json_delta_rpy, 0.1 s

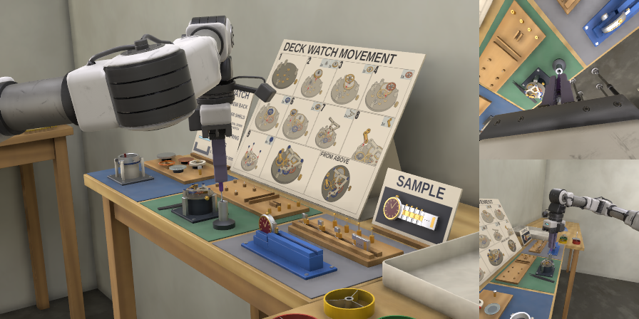R 675 102 935, 2 0 -100, -26 -97 0, 8. Base. Camera 369 -1132 1281, 26 93 -25, 96 -28 -5

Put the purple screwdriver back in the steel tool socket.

{"arm": {"position": {"x": -0.1, "y": 0.1, "z": -5.7}, "grip": 0.00}}
